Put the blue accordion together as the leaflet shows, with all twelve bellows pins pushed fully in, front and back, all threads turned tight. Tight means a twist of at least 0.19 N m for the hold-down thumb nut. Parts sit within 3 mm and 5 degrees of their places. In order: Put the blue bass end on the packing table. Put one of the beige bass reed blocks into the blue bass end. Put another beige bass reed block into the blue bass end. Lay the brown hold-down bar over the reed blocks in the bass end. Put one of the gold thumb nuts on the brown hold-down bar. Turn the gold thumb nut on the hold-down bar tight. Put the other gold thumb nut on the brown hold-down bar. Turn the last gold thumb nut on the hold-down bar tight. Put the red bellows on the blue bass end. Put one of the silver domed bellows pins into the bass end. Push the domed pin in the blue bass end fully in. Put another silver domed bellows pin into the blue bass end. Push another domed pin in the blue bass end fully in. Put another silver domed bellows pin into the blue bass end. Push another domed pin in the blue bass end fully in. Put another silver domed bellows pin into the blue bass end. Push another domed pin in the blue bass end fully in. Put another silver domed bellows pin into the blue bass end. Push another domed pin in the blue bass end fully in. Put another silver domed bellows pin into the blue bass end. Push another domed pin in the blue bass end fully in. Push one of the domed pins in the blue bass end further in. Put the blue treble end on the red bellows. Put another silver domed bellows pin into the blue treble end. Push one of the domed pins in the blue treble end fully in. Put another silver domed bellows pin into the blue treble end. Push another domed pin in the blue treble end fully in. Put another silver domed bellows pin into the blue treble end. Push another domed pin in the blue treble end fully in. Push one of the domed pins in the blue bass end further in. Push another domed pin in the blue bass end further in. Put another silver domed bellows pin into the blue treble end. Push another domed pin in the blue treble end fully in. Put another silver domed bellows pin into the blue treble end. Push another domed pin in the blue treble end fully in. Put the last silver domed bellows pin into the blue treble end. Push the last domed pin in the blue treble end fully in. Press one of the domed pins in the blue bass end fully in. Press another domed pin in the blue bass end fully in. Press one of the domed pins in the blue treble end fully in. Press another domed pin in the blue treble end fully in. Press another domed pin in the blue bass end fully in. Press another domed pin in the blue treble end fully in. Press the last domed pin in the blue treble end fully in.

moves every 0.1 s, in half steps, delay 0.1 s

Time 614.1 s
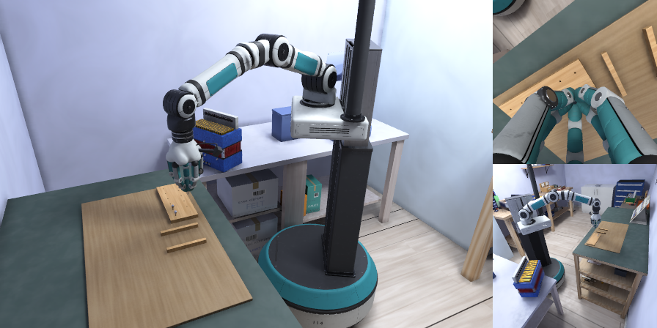C526 R452633493500600500411501454003t500490647i509497647m505508648r494508647l490497647e518547568

B479488500
B467482500
B457477499
B451474499
B446471499
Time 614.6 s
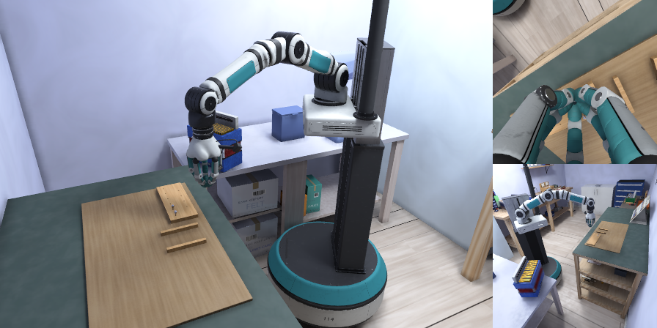C526 R471632501500600500411500454003t500490647i509497647m505508648r494508647l490497647e537546576

Ri489502494l510505494 B443470500
B443470499
B446471499
B451473500
B458477500
